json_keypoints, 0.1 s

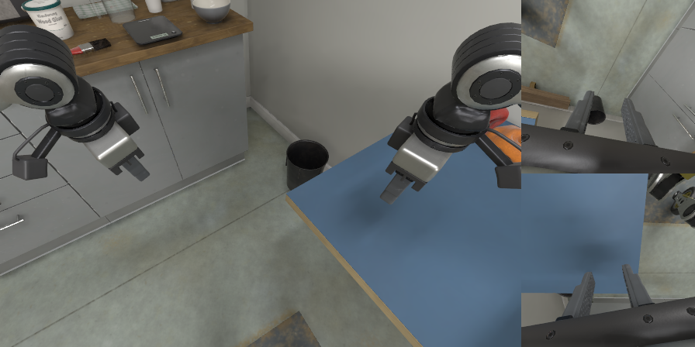R 367 -220 221, 8 0 -100, -71 71 -6, 40. L 414 221 220, 26 0 -97, 68 71 18, 40. Base. Head 0 50. Camera 118 0 549, 64 0 -77, 0 -100 0
{"right": {"points": [356.5, -219.9, 340.4, 387.6, -241.4, 222.7, 345.4, -199.0, 219.0]}, "left": {"points": [383.5, 221.1, 336.1, 434.9, 241.9, 225.6, 394.0, 199.3, 214.8]}, "base": [0.0, 0.0, 0.000], "head": [-0.001, 0.872]}

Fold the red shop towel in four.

{"right": {"points": [355.3, -219.8, 340.9, 386.7, -241.3, 223.2, 344.4, -199.0, 219.4]}, "left": {"points": [382.4, 221.1, 336.6, 433.9, 242.0, 226.1, 393.1, 199.4, 215.3]}, "base": [21.3, 0.0, -0.001], "head": [-0.003, 0.871]}
